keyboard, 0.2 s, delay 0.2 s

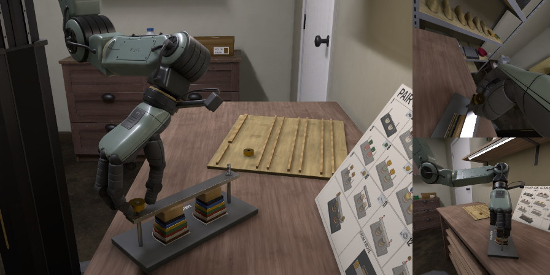R -128 344 615, 0 100 0, -81 0 -58, 29, tips 18 30 149, 30 79 149, 8 79 149, -13 52 68. Base. Camera 452, -1 35 94, 100 2 0

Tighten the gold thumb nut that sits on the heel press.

> q16 z8 ring 0 0 2
